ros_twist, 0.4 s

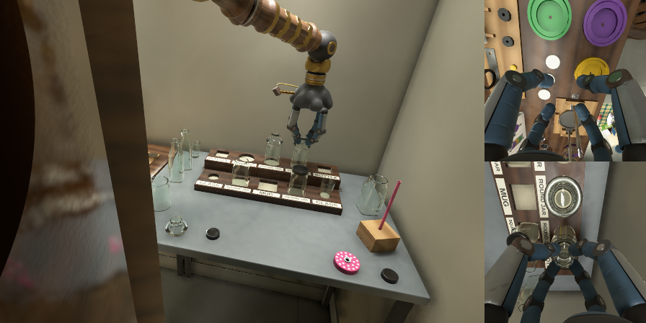R 736 -362 163, 0 0 -100, 62 -78 0, 25, tips 0 -24 178, 21 0 178, 0 21 178, -24 0 178. L 574 355 167, 0 0 -100, -71 -71 0, 59, tips 0 39 179, 40 0 179, 0 -39 179, -39 0 179. Base. Camera -99 -190 493, 88 3 -47, 7 -99 7

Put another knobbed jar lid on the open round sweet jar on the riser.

right_twist: {linear: {x: 0.000, y: -0.001, z: 0.007}, angular: {x: 0.00, y: 0.00, z: 0.00}}
right_gripper: {position: 0.035}
right_thumb: {thumb_x: 0.000, thumb_y: -0.055, thumb_z: 0.021}
right_index: {index_x: 0.073, index_y: -0.001, index_z: 0.034}
right_middle: {middle_x: 0.000, middle_y: 0.076, middle_z: 0.037}
right_ring: {ring_x: -0.071, ring_y: -0.001, ring_z: 0.031}
left_twist: {linear: {x: 0.000, y: 0.000, z: 0.000}, angular: {x: 0.00, y: 0.00, z: 0.00}}
left_gripper: {position: 0.059}
left_thumb: {thumb_x: 0.000, thumb_y: 0.000, thumb_z: 0.000}
left_index: {index_x: 0.000, index_y: 0.000, index_z: 0.000}
left_middle: {middle_x: 0.000, middle_y: 0.000, middle_z: 0.000}
left_ring: {ring_x: 0.000, ring_y: 0.000, ring_z: 0.000}
cmd_vel: {linear: {x: 0.000, y: 0.000}, angular: {z: 0.000}}
